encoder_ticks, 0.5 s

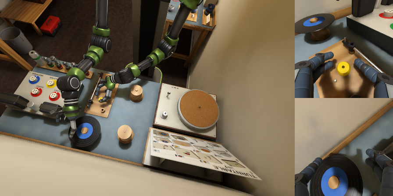R joints 4 25 83 26 -52 104, 788 -266 148, 60 -30 -74, -57 -81 -14, 98, tips 0 -58 145, 12 57 147, -12 57 147. L joints -36 8 88 44 -56 50, 553 -190 54, 72 -44 -54, -60 -78 -17, 47, tips 0 33 146, 12 -31 146, -12 -31 147. Torso joints 612. Base. Camera 862 110 889, -41 0 -91, -19 98 9
2091,2337,2996,2341,1454,3228,98,0,-58,145,12,57,147,-12,57,147,1636,2144,3047,2552,1413,2614,47,0,33,146,12,-31,146,-12,-31,147,612,0,0,2048

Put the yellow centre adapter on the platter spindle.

2091,2337,2996,2341,1454,3228,97,0,-58,145,12,57,147,-12,57,147,1636,2145,2997,2577,1448,2572,47,0,33,146,12,-32,147,-12,-31,147,612,0,0,2048
